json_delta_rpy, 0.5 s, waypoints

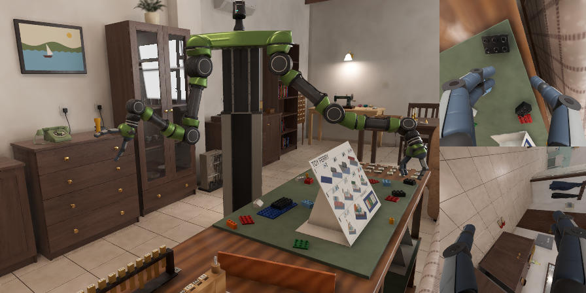R 467 -591 1057, 61 -60 -52, 36 -38 85, 126, tips 0 -75 146, 12 74 147, -12 74 147. L 253 847 878, 1 -8 -100, 84 54 -3, 59, tips 0 39 146, 12 -37 146, -12 -38 147. Base. Camera 1843 134 1350, -97 -14 -20, -13 99 -3

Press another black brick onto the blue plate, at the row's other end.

{"right": {"position": {"x": 0.2, "y": 0.0, "z": -0.5}, "rotation": {"roll": 0.1, "pitch": 0.0, "yaw": 0.0}, "index": {"index_x": 0.0, "index_y": -0.1, "index_z": 0.0}, "middle": {"middle_x": 0.0, "middle_y": -0.1, "middle_z": 0.0}}, "left": {"position": {"x": -49.7, "y": 17.4, "z": -15.0}, "rotation": {"roll": 5.2, "pitch": 1.7, "yaw": 8.6}, "thumb": {"thumb_x": 0.0, "thumb_y": -0.1, "thumb_z": 0.1}, "index": {"index_x": 0.0, "index_y": -0.3, "index_z": 0.0}, "middle": {"middle_x": 0.0, "middle_y": 0.1, "middle_z": 0.1}}, "base": {"forward": 0.1, "left": 0.0, "turn_left": 0.0}}
